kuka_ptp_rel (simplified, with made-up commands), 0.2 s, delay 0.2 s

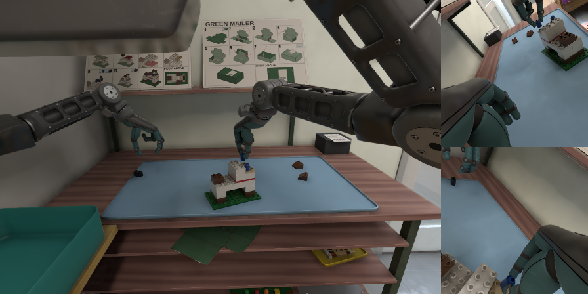R joints -21 42 -4 125 35 -57 4, 400 -277 138, 0 1 -100, 93 37 0, 4, tips 15 32 125, 16 59 126, 7 44 67, -10 41 60. L joints 19 14 -29 92 46 -75 -44, 497 48 127, 0 0 -100, -30 95 0, 43, tips 15 -18 124, 24 -76 125, 7 -76 125, -10 -40 66. Torso joints 479. Base. Camera -257 -168 399, 94 -5 -34, -7 -100 -3

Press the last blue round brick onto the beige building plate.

R: PTP_REL {A1 0.28, A2 -0.59, A3 -0.85, A4 -0.31, A5 -0.98, A6 0.17, A7 0.19}
R: GRIP(0.0)
L: PTP_REL {A1 0.07, A2 -0.08, A3 -0.03, A4 -0.09, A5 -0.02, A6 0.03, A7 0.00}
L: GRIP(42.9)
